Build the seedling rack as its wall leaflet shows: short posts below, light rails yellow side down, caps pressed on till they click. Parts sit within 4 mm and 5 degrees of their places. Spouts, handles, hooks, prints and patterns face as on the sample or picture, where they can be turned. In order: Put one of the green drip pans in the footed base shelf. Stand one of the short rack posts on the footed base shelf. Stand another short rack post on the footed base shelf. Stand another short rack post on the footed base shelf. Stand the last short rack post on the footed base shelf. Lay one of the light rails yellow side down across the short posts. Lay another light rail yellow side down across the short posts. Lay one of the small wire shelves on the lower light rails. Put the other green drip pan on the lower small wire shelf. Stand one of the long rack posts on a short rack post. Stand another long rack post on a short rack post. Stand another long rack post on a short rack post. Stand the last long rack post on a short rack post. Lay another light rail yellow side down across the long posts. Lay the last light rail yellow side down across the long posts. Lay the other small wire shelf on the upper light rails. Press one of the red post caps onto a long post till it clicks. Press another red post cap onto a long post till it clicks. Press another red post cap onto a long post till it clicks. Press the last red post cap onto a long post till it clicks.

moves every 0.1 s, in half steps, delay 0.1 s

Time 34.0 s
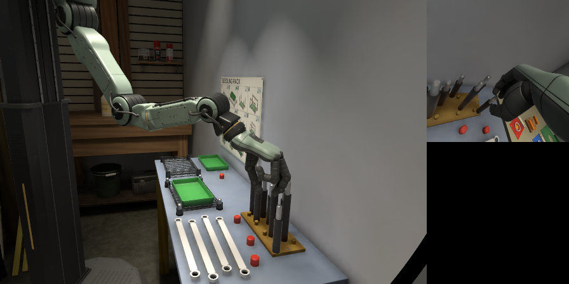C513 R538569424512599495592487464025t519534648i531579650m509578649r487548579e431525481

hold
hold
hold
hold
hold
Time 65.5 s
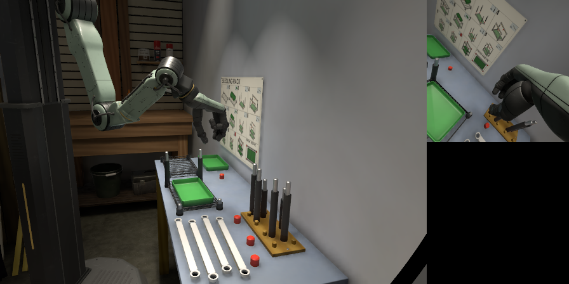C513 R501547477512599507586486549026t520534649i531578650m508579650r487549580e406533498

R579514430498532498500
R581516432498532498500
R581520438498532498500
R583524442498534498500
R586532448498534498500
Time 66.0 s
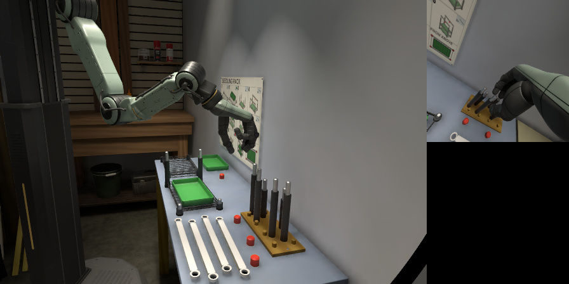C513 R523551458513599503597487522026t520534649i531579650m508579650r487549580e418526490

R588538456498534498500
R589546470498534498500
R587552482496534498500
R580556494496532498500
R568554505498528498500
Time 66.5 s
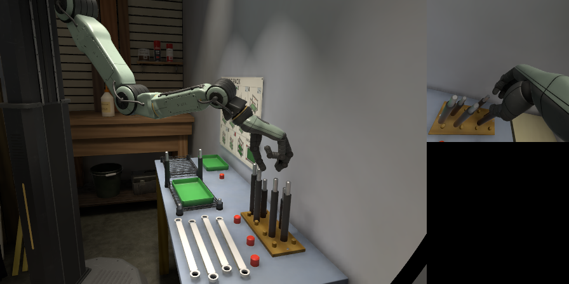C513 R547562448513599499599487490026t520534649i531579650m508579650r487549580e432517487

R550542508498522498500
R534528508498514498500
R516516507498506498500
hold
hold
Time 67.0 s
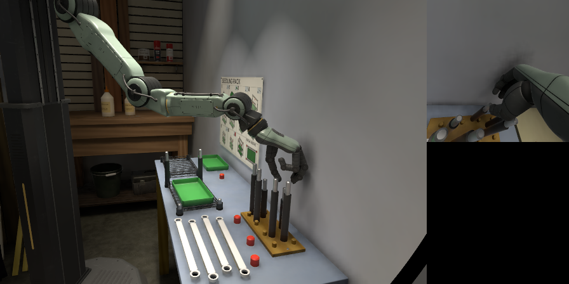C513 R557570449513599497596487476026t520534649i531579650m508579650r487549580e441510488

hold
hold
R500514500t500502500i500499500m500499500
R500526498t500501500i500501500
R498532498t500506499i499498500m500497500r500500499
